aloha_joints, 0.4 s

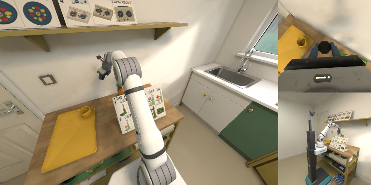R joints 1 36 70 28 48 -52, 797 65 308, 47 35 -81, 59 -81 0, 40. Torso joints 564. Base. Camera 0 111 726, 69 -35 -63, -46 -89 0
[0.020, 0.633, 1.214, 0.496, 0.846, -0.901, 0.37, 0.564, 0.000, 0.000, 0.000]

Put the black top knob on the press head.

[0.195, 0.732, 0.940, 0.534, 1.116, -1.061, 0.33, 0.564, 0.000, 0.000, 0.000]
